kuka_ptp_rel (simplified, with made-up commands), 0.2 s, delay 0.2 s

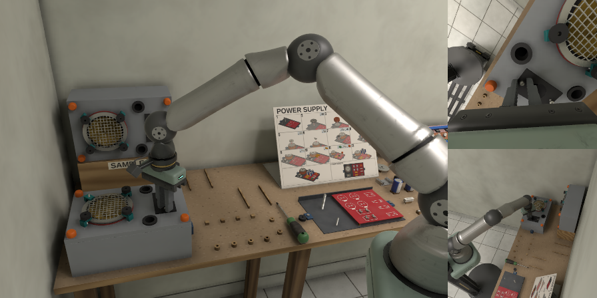R joints 28 54 39 82 -38 57 -54, 645 -42 140, 0 0 -100, 96 -27 0, 16. Torso joints 566. Base. Camera 295 597 670, 26 -85 -45, -95 -31 4

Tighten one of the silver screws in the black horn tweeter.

PTP_REL {A1 1.88, A2 1.64, A3 3.82, A4 0.03, A5 -3.69, A6 1.77, A7 -20.82}
